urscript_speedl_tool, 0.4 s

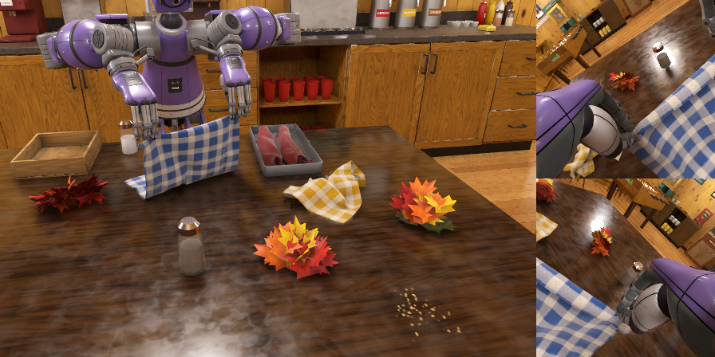R -269 320 889, 4 100 -5, 57 -6 -82, 0, tips 15 48 121, 21 56 125, 4 51 123, -13 50 122. L -88 314 1019, 2 100 -5, -35 6 94, 0, tips 14 -44 122, 21 -56 125, 5 -55 123, -13 -54 122. Base. Camera 1258, 0 44 90, 100 0 0

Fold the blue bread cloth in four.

speedl(in_tool([0.003, -0.006, 0.005, 0.00, 0.00, 0.00]), a=5) # right
rq_move(255) # right
set_thumb([0.000, 0.000, 0.000]) # right
set_index([0.000, 0.000, 0.000]) # right
set_middle([0.000, 0.000, 0.000]) # right
set_ring([0.000, 0.000, 0.000]) # right
speedl(in_tool([0.003, 0.007, 0.005, 0.00, 0.00, -0.01]), a=5) # left
rq_move(255) # left
set_thumb([0.000, 0.000, 0.000]) # left
set_index([0.000, 0.000, 0.000]) # left
set_middle([0.000, 0.000, 0.000]) # left
set_ring([0.000, 0.000, 0.000]) # left
set_base([0.000, 0.000, 0.000])
